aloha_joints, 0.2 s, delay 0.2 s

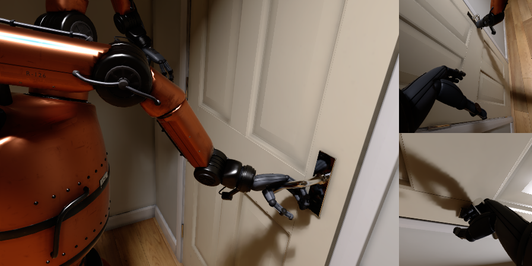R joints -30 101 -8 57 -144 57 101, 644 132 936, 75 -43 -50, 64 68 37, 26, tips 13 20 104, 18 58 105, 3 59 105, -10 59 102. L joints 81 -4 -6 141 -116 -40 36, 148 431 1120, 1 -1 -100, -100 0 -1, 81, tips 13 10 103, 18 -89 104, 3 -89 105, -11 -90 102. Torso joints 282. Camera 567 -412 1328, -26 88 -39, 95 30 5
[1.405, -0.062, -0.110, 2.468, -2.019, -0.706, 0.627, 1.00, 0.013, 0.010, 0.103, 0.018, -0.089, 0.104, 0.003, -0.089, 0.105, -0.011, -0.090, 0.102, -0.530, 1.767, -0.144, 0.998, -2.518, 0.991, 1.769, 0.32, 0.013, 0.020, 0.104, 0.018, 0.058, 0.105, 0.003, 0.059, 0.105, -0.010, 0.059, 0.102, 0.282]

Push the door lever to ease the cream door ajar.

[1.403, -0.066, -0.108, 2.470, -2.018, -0.702, 0.629, 1.00, 0.013, 0.010, 0.103, 0.018, -0.089, 0.104, 0.003, -0.089, 0.105, -0.011, -0.090, 0.102, -0.526, 1.752, -0.147, 1.050, -2.514, 1.017, 1.783, 0.32, 0.013, 0.020, 0.104, 0.018, 0.058, 0.105, 0.003, 0.058, 0.106, -0.010, 0.060, 0.102, 0.282]
